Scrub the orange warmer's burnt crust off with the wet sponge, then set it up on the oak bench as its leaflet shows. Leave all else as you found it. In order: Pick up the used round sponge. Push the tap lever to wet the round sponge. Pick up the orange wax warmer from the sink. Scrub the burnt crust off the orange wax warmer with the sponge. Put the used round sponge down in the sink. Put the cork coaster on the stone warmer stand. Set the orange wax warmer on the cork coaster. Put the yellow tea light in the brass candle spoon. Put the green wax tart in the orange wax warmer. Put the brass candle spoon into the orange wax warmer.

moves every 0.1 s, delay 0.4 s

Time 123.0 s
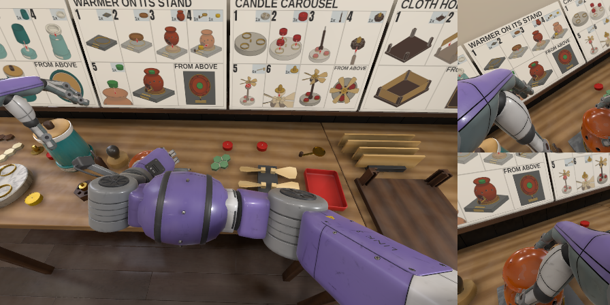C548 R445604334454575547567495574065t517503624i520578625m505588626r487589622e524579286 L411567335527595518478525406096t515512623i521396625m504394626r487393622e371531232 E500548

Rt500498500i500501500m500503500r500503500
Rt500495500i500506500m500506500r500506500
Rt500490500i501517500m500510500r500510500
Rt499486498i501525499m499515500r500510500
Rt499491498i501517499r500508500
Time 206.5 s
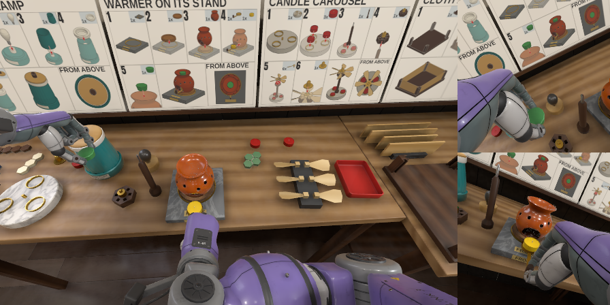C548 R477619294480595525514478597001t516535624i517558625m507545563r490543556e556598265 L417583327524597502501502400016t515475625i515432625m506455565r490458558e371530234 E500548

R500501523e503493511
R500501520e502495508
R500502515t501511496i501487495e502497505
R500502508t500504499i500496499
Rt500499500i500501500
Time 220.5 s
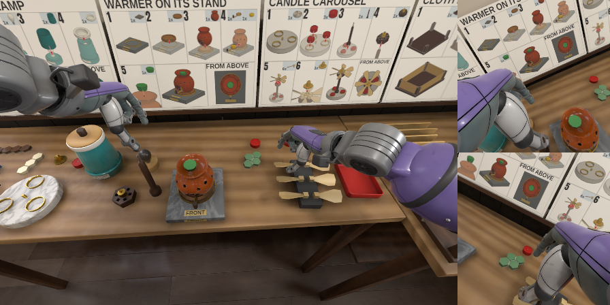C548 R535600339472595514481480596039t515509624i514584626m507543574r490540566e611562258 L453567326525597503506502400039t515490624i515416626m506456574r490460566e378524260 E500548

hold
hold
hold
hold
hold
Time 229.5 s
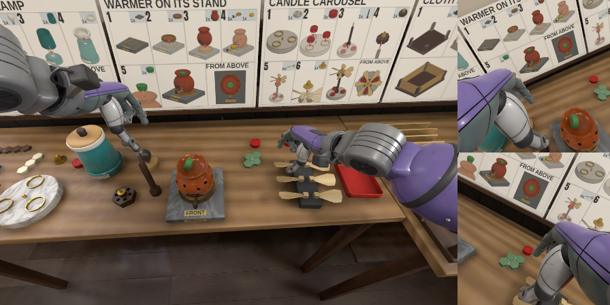C548 R535600339472595514481480596039t515509624i514584626m507543574r490540566e611562258 L453567326525597503506502400039t515490624i515416626m506456574r490460566e378524260 E500548

hold
hold
hold
hold
hold
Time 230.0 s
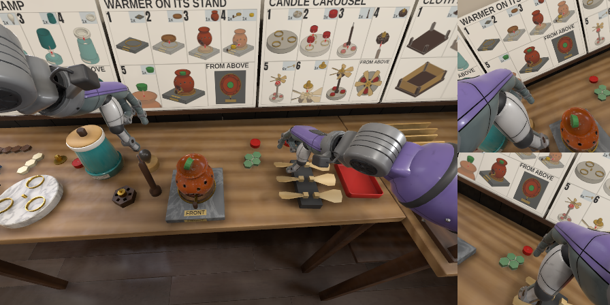C548 R535600339472595514481480596039t515509624i514584626m507543574r490540566e611562258 L453567326525597503506502400039t515490624i515416626m506456574r490460566e378524260 E500548

hold
hold
hold
hold
hold
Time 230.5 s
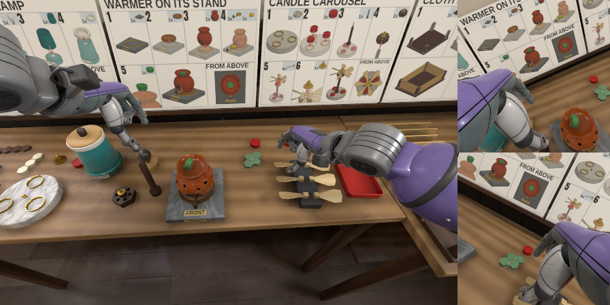C548 R535600339472595514481480596039t515509624i514584626m507543574r490540566e611562258 L453567326525597503506502400039t515490624i515416626m506456574r490460566e378524260 E500548

hold
hold
hold
hold
hold
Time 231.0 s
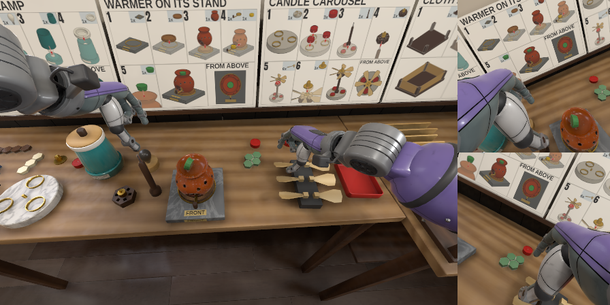C548 R535600339472595514481480596039t515509624i514584626m507543574r490540566e611562258 L453567326525597503506502400039t515490624i515416626m506456574r490460566e378524260 E500548

hold
hold
hold
hold
hold
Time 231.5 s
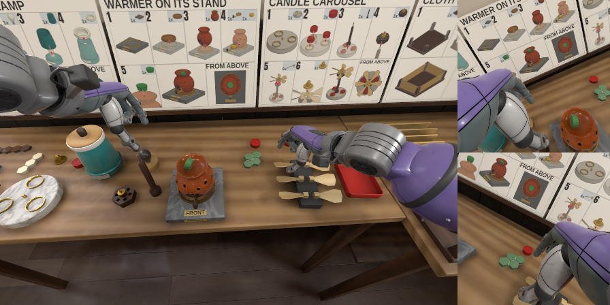C548 R535600339472595514481480596039t515509624i514584626m507543574r490540566e611562258 L453567326525597503506502400039t515490624i515416626m506456574r490460566e378524260 E500548

hold
hold
hold
hold
hold
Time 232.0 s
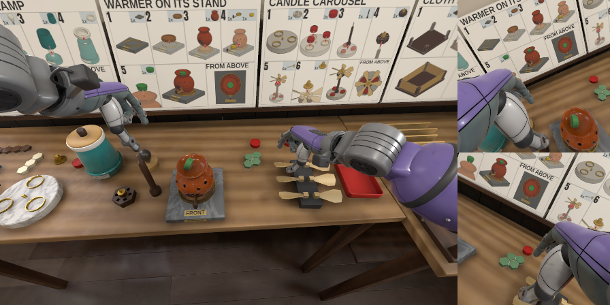C548 R535600339472595514481480596039t515509624i514584626m507543574r490540566e611562258 L453567326525597503506502400039t515490624i515416626m506456574r490460566e378524260 E500548

hold
hold
hold
hold
hold
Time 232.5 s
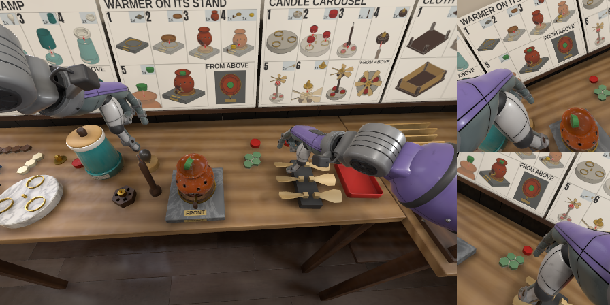C548 R535600339472595514481480596039t515509624i514584626m507543574r490540566e611562258 L453567326525597503506502400039t515490624i515416626m506456574r490460566e378524260 E500548

hold
hold
hold
hold
hold
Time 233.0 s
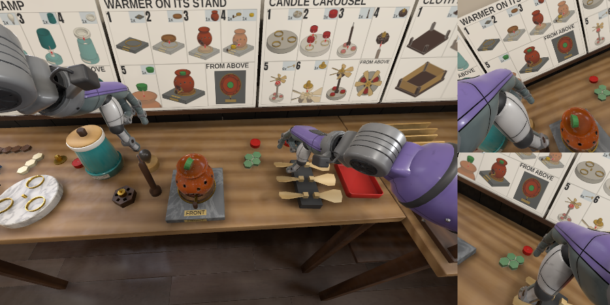C548 R535600339472595514481480596039t515509624i514584626m507543574r490540566e611562258 L453567326525597503506502400039t515490624i515416626m506456574r490460566e378524260 E500548

hold
hold
hold
hold
L507509502500505498500t500494500i500504500
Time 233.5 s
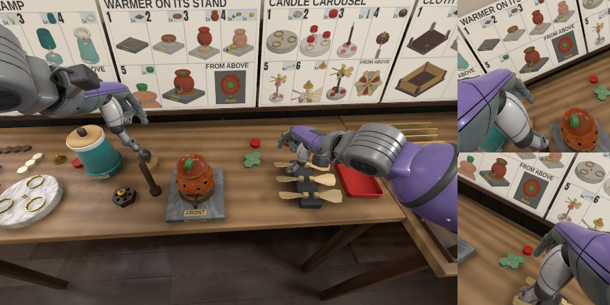C548 R535600339472595514481480596039t515509624i514584626m507543574r490540566e611562258 L453567326525597503506502400039t515490624i515416626m506456574r490460566e378524260 E500548

L516518505499510496500t500493500i500510500
L522526508499513494500i500505500
L525529509499514493500t500496500i500505500
L527531509499516493500t500497500i500503500e508509517
L526530509500515493500t500497500e510508519
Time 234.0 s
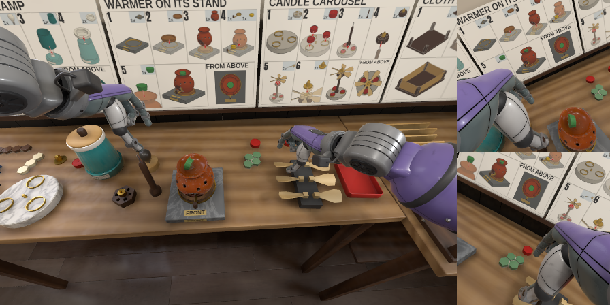C548 R535600339472595514481480596039t515509624i514584626m507543574r490540566e611562259 L456570327527596501499501400033t515486624i515420626m506456574r490460566e378525261 E500548

L522532509500514494500t500497499i500505499m500500499
L516532507500511495500t500499500i499501500m499500500
L508529504500506497500m500500501
L501527502m500500501
L498522501500500499500
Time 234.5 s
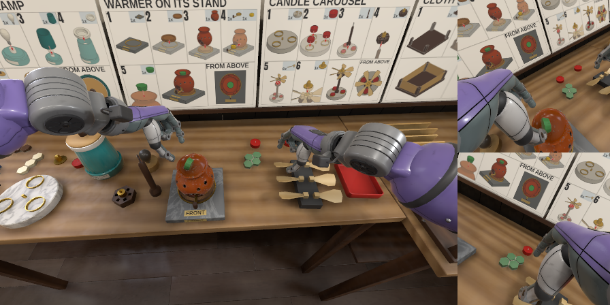C548 R535600338472595514481480596039t515509624i514584626m507543574r490540566e611562258 L469586331537593491473501404024t515481624i515426625m506456574r490460566e383530270 E500548

L499516500
L500509500
hold
hold
Lt499497500i500504500
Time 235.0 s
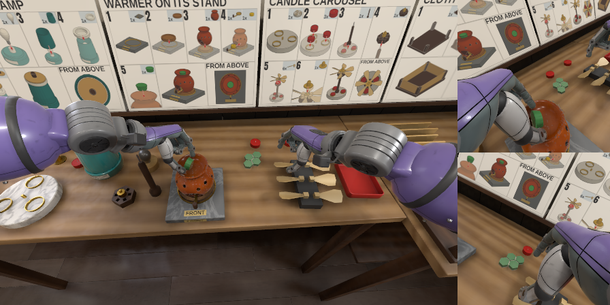C548 R535600338472595514481480596039t515509624i514584626m507543574r490540566e611562258 L471598332539591488467502405024t515480624i515426626m506457575r490460566e385536273 E500548

Lt499495500i500506500
Li500506500
Lt500496500i500507500
Lt500496500i500507500
Lt501498499i501504499
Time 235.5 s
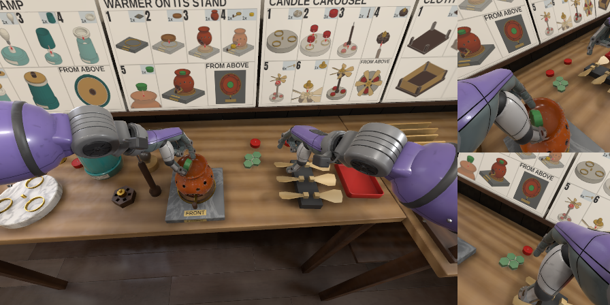C548 R535600338472595514481480596039t515509624i514584626m507543574r490540566e611562258 L471599332539591488468502405019t515477624i515429626m506457575r490460566e385536273 E500548

Lt501493499i502507498m500500498r500500498
Lt501491498i502508497m500500497r500500497
L500499500500500501500t501490498i501509498
L502496499502500507500t500490498m500500497r500500497
L505494499505500514500m500500497r500500497
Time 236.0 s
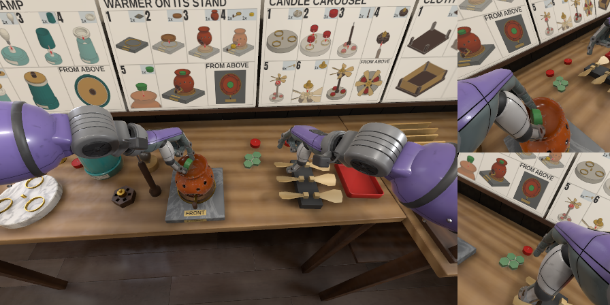C548 R535600338472595514481480596039t515509624i514584626m507543574r490540566e611562258 L471599332539591489468502405016t515476624i515433626m506456574r490460566e385536273 E500548

L506494499506500517500t501489498i501510498m500500497
L505497499506499517500m500500497r500500497e513493517
L504499499506499517500t501488497i501511497m500500497
L504500499506500517500i501512497m500500497r500499497
L504501499505500517500t501488497m500500497
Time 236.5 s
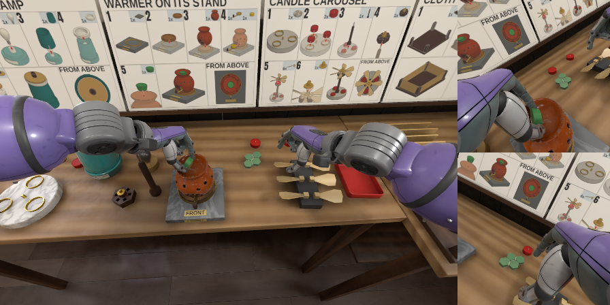C548 R535600338472595514481480596039t515509624i514584626m507543574r490540566e611562258 L472597332524597494467502406014t515474624i516433626m506456569r490460561e387535276 E500548

L504500499506500517500m500500497r500499498
L504500499506500517500
R500500500 L504501498505499517500
L505501498505499517500m500499499r500499499e528495522
L505501499506500517500e530495521
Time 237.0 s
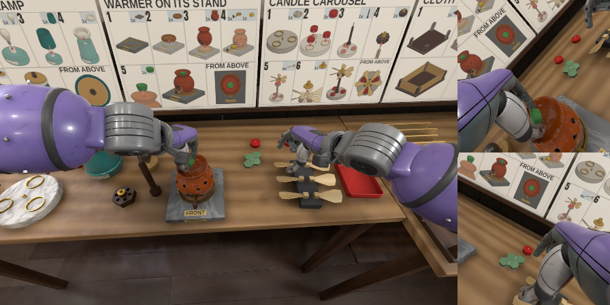C548 R535600339472595514481480596039t515509624i514584626m507543574r490540566e611562258 L473598332494600504468502405014t515474624i515433626m506456565r490459557e396533286 E500548

L504501500506500517500e530496519
L504502499506500517500
L504502499506500517500
L504502499505499517500
L504502499505499517500
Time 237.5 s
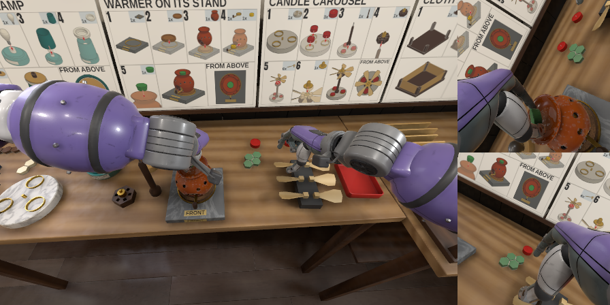C548 R535600339472595514481480596039t515509624i514584626m507543574r490540566e611562258 L474598332464592514468502405015t515474624i515433626m506455563r490458556e410531297 E500548

L503502499505500516500
L502501499504500510500
hold
L500500500500500501500
hold
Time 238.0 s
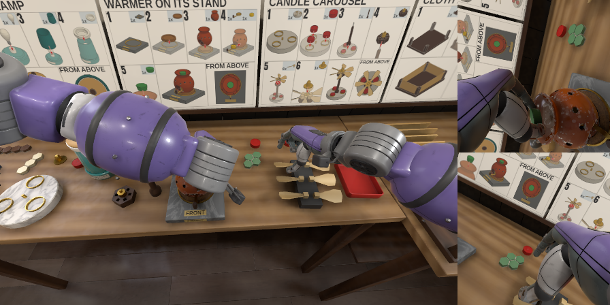C548 R535600339472595514481480596039t515509624i514584626m507543574r490540566e611562258 L474598332439576522468502405015t515474624i515433626m507455563r490458556e426533304 E500548

hold
hold
hold
hold
hold
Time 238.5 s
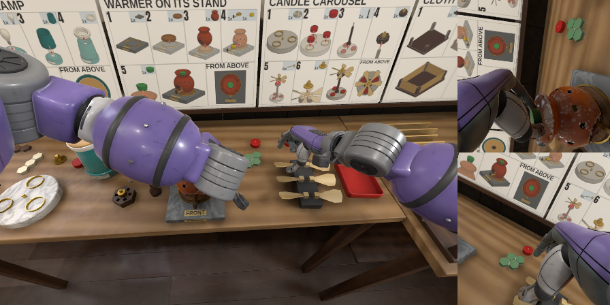C548 R535600339472595514481480596039t515509624i514584626m507543574r490540566e611562258 L475598332436573523468502405015t515474624i515433626m506455563r490458556e429533305 E500548

hold
hold
hold
hold
hold
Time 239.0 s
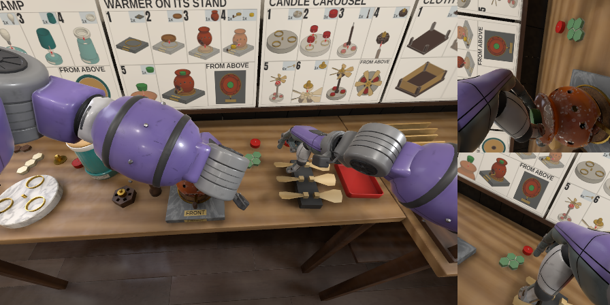C548 R535600339472595514481480596039t515509624i514584626m507543574r490540566e611562258 L475598332436573523468502405015t515474624i515433626m506455563r490458556e428533305 E500548

hold
hold
hold
hold
hold
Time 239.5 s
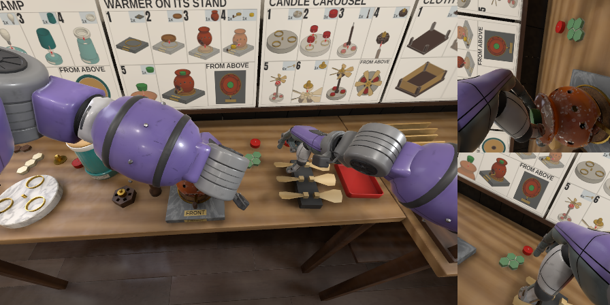C548 R535600339472595514481480596039t515509624i514584626m507543574r490540566e611562258 L475598332436573523468502405015t515474624i515433626m506455563r490458556e428533305 E500548

hold
hold
hold
hold
hold
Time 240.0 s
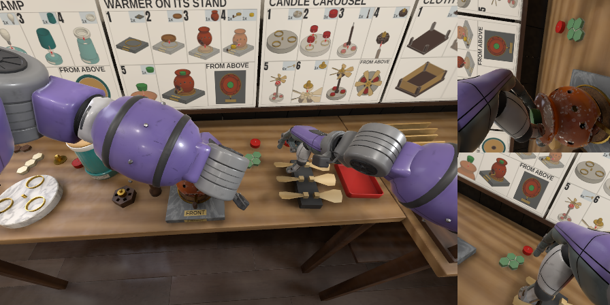C548 R535600339472595514481480596039t515509624i514584626m507543574r490540566e611562258 L475598332436573523468502405015t515474624i515433626m506455563r490458556e428533305 E500548

hold
hold
hold
hold
hold
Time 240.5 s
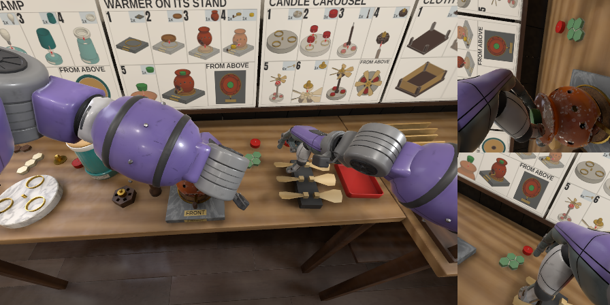C548 R535600339472595514481480596039t515509624i514584626m507543574r490540566e611562258 L475598332436573523468502405015t515474624i515433626m506455563r490458556e428533305 E500548

hold
hold
hold
L499504500
L499508500
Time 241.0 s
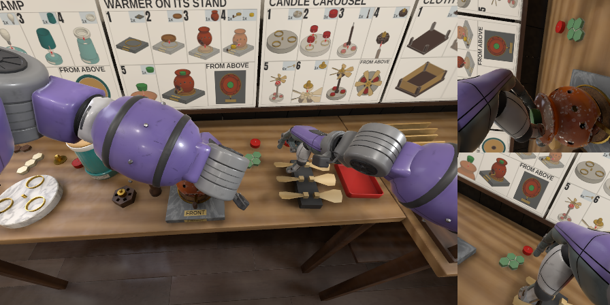C548 R535600339472595514481480596039t515509624i514584626m507543574r490540566e611562258 L475598332436573523468502405015t515474624i515433626m507455563r490458556e428533305 E500548

L499508500e502502501
L500505500
L500502500
Lt501491498i502509498r500499500
Lt500497499i500503499r500499500
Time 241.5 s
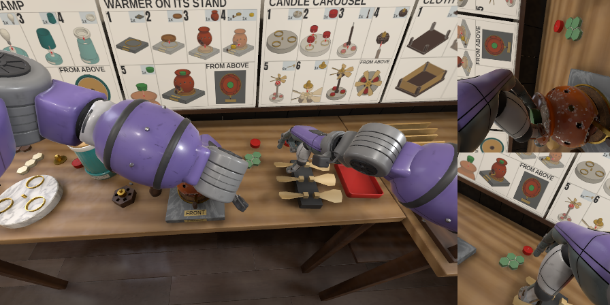C548 R535600339472595514481480596039t515509624i514584626m507543574r490540566e611562258 L474600332436573523468502405015t515474624i515433626m506455563r490458556e429534305 E500548

Lt500501500i500499500r500501500
Lt500501500r500501500
Lt500502500i500498500
Lt500502500i500498500
Lt500506500i500494500m500500502r500500502
